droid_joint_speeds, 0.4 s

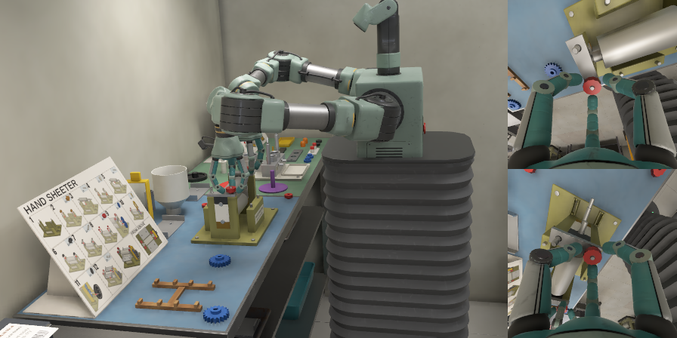R joints 104 15 -101 101 -107 96 60, 452 -9 167, 0 0 -100, -100 9 0, 37, tips 0 -26 146, 23 13 147, -23 13 147. L joints 104 42 -101 114 -113 102 -42, 451 191 169, 0 0 -100, 17 -99 0, 37, tips 0 27 147, 23 -13 146, -23 -13 147. Torso joints 388. Base. Camera -42 1666 669, 26 -92 -28, -96 -26 -7

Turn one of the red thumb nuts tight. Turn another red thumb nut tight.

[0.10, -0.02, -0.14, -0.01, 0.16, -0.16, -2.07, 0.74, 0.000, 0.000, 0.000, 0.000, 0.000, 0.000, 0.000, 0.000, 0.000, -0.17, 0.01, 0.24, 0.00, -0.18, 0.22, 2.01, 0.74, 0.000, 0.000, 0.000, 0.000, 0.000, 0.000, 0.000, 0.000, 0.000, 0.000, 0.000, 0.000, 0.000]
